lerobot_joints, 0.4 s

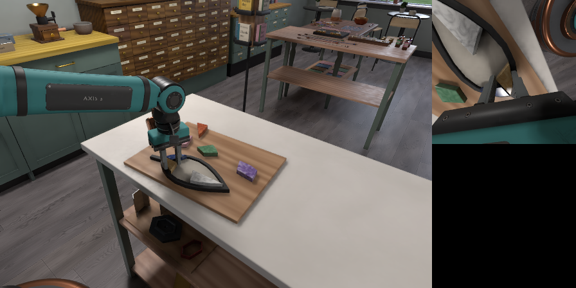R joints 9 -5 111 0 74 -82, 594 -88 903, 0 -1 -100, -95 30 0, 33. Camera 168 -626 1427, 63 54 -56, 66 -75 2
{"j1.pos": 9.3, "j2.pos": -4.5, "j3.pos": 110.6, "j4.pos": -0.3, "j5.pos": 73.7, "j6.pos": -81.9, "grip.pos": 30}

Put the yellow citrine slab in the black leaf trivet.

{"j1.pos": 9.4, "j2.pos": -4.3, "j3.pos": 110.4, "j4.pos": 0.0, "j5.pos": 74.1, "j6.pos": -82.1, "grip.pos": 44}
